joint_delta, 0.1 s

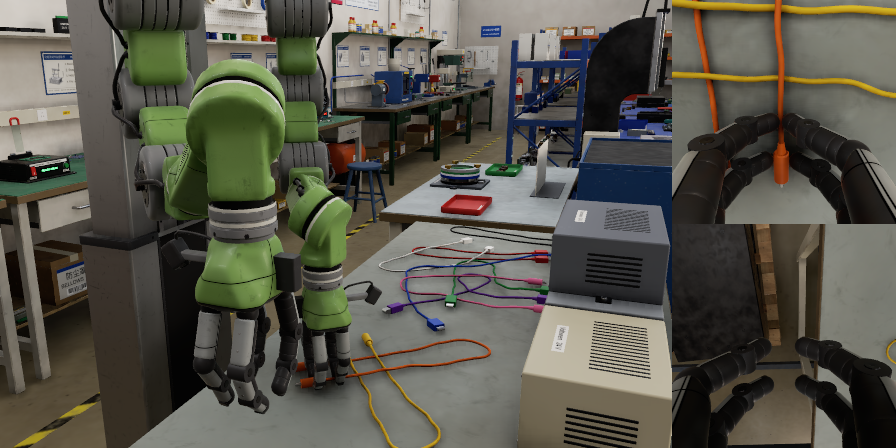R joints 41 -23 69 71 68 -157 -63, 359 -442 191, 0 0 -100, 0 100 0, 19, tips 19 -17 146, 18 17 147, -18 17 147, -18 -17 147. L joints -58 -19 44 68 36 -112 -135, 273 -102 15, 2 1 -100, 64 -77 1, 1, tips 19 5 148, 18 -12 148, -18 -17 146, -18 13 146. Torso joints 800. Base. Camera 657 -895 487, -40 88 -25, 91 41 -2

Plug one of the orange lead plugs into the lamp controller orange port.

R500501501498501499501499t500500500i500500500m500500500r500500500 L502502493495499508495499t500486493i500520491m500517494r500483493 B500500500
